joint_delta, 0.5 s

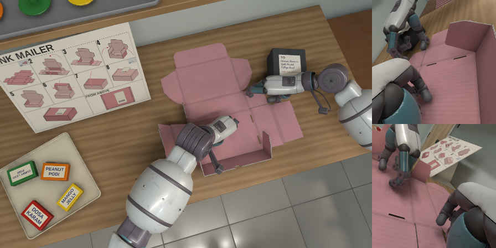R joints 90 36 -52 69 102 -58 -53, 911 -159 19, 13 29 -95, 40 86 32, 37, tips 22 18 140, 23 97 142, 9 54 93. L joints 101 35 -74 88 82 -57 -14, 814 26 10, 1 0 -100, -46 89 0, 34, tips 21 -21 140, 23 -96 141, 8 -54 93. Torso joints 383. Camera 619 225 1007, 26 -10 -96, -29 -96 2

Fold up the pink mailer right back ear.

R511491500496498488502499t503501501i500501501m500500500 L496495495489500498493507t498502501i498491502m500500500
